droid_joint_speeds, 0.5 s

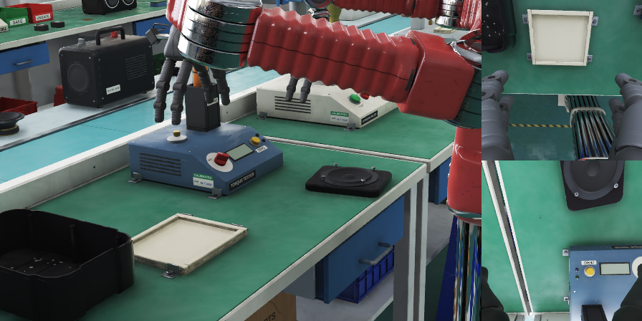R joints 94 47 -81 85 89 -98 -52, 576 -306 183, 0 0 -100, 0 100 0, 126, tips 18 -100 127, 18 101 129, -18 101 129, -18 -101 129. L joints 114 39 -96 89 -75 97 -40, 546 213 277, 0 0 -100, 0 -100 0, 126, tips 18 74 147, 18 -74 147, -18 -74 147, -18 74 147. Torso joints 403. Camera -302 1320 624, 53 -79 -31, -83 -55 -4

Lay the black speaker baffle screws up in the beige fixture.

[-0.02, -0.13, -0.03, -0.08, 0.14, -0.21, 0.02, 0.00, 0.000, 0.021, 0.017, 0.000, -0.024, 0.016, 0.000, -0.024, 0.016, 0.000, 0.024, 0.016, 0.01, 0.30, 0.01, 0.10, -0.05, 0.07, -0.19, 0.00, 0.000, 0.000, 0.000, 0.000, 0.000, 0.000, 0.000, 0.000, 0.000, 0.000, 0.000, 0.000, 0.000]
